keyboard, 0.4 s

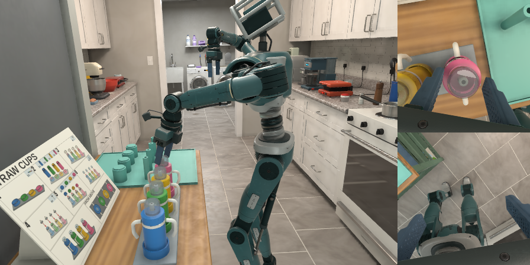R 79 150 1526, 0 100 0, 39 0 92, 110. L -139 368 889, -29 95 13, 38 -1 93, 54. Base. Camera 522, -1 30 95, 100 3 0

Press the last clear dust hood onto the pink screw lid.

L> d30 r72 w14 k4 l9
